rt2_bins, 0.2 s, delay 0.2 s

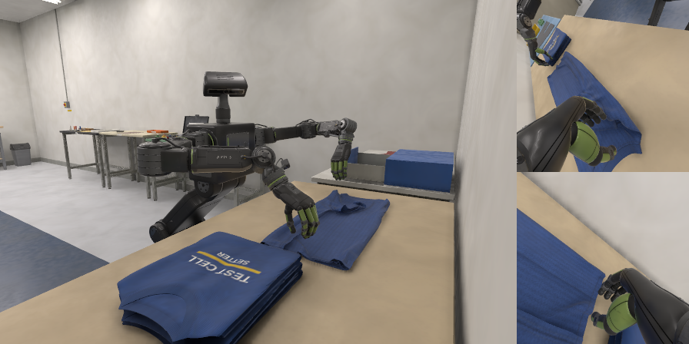R 543 -312 876, 6 0 -100, 100 0 6, 32, tips 15 23 124, 21 70 125, 4 70 125, -13 71 121, -27 73 109. L 465 290 913, 16 22 -96, 17 95 25, 50, tips 15 -14 125, 21 -79 125, 4 -79 126, -13 -79 121, -27 -82 109. Base. Camera 856 -1020 1202, -53 82 -21, 84 54 0

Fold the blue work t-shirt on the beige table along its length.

0 128 128 128 128 128 128 170 128 128 128 128 128 128 128 128 128 128 128 128 128 128 128 126 125 128 127 136 140 122 128 128 128 128 128 128 128 128 128 128 128 128 128 128 128 128 128 128
